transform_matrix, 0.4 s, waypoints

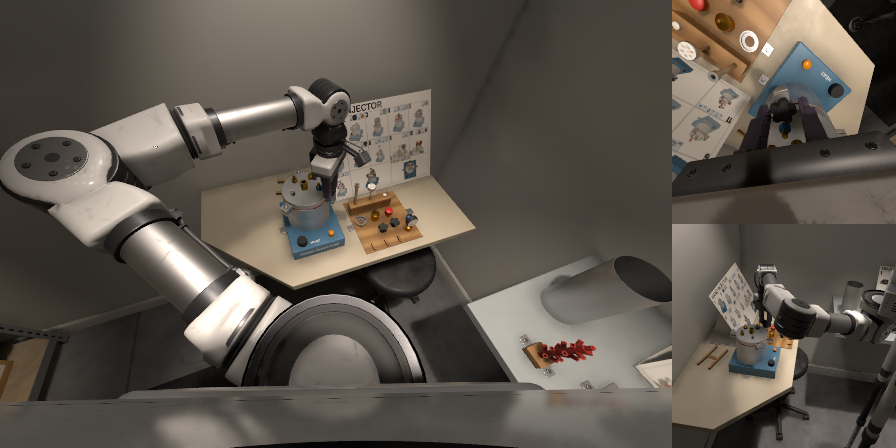R 663 6 188, -1 0 -100, -93 36 1, 37. Base. Head -1 55. Camera 242 -1 622, 57 -1 -82, -2 -100 0
matrix: -0.360 -0.933 -0.008 0.663 -0.933 0.360 0.001 0.006 0.002 0.008 -1.000 0.188; gripper: 0.037
base: 0.000 0.000 0.000
head: -0.017 0.959

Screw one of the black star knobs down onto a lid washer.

matrix: -0.346 -0.938 -0.008 0.662 -0.938 0.346 -0.001 0.005 0.004 0.007 -1.000 0.188; gripper: 0.000
head: -0.018 0.959
